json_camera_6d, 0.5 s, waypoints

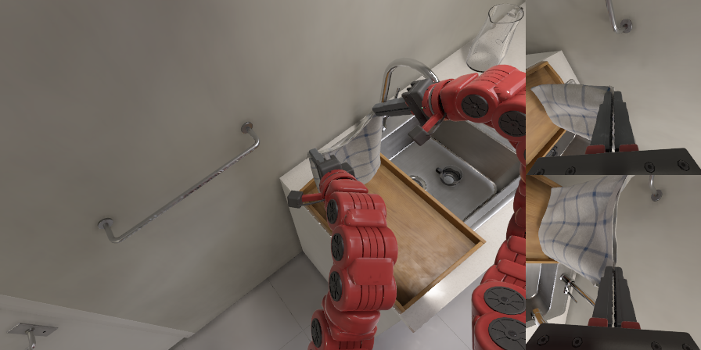R 257 -143 708, -38 -8 92, -66 -68 -33, 2. L 116 -43 720, -13 -44 89, -31 -83 -46, 3. Camera 1924, -20 -49 -85
{"right": {"position": [0.257, -0.143, 0.708], "rotation": [-0.650, 0.731, -0.206, -0.656, -0.677, -0.334], "gripper": 0.002}, "left": {"position": [0.116, -0.043, 0.720], "rotation": [-0.942, 0.336, 0.026, -0.309, -0.833, -0.460], "gripper": 0.003}}

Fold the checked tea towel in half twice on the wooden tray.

{"right": {"position": [0.322, -0.089, 0.679], "rotation": [-0.730, 0.606, -0.316, -0.524, -0.793, -0.310], "gripper": 0.000}, "left": {"position": [0.182, 0.013, 0.664], "rotation": [-0.919, 0.380, 0.100, -0.364, -0.728, -0.581], "gripper": 0.000}}
